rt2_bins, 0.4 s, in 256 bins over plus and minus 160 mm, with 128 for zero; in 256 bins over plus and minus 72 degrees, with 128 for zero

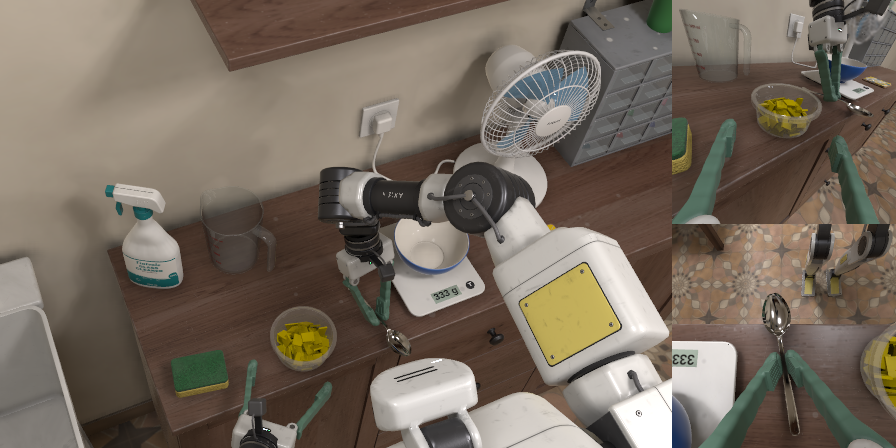R 581 -228 26, -41 -7 -91, -17 99 0, 6. L 516 -19 35, 72 -63 -31, -66 -75 0, 124. Camera -59 254 1349, 52 -30 -80, -42 -91 7

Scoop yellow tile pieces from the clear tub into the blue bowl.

0 127 129 179 129 125 134 255 128 128 128 128 128 128 0
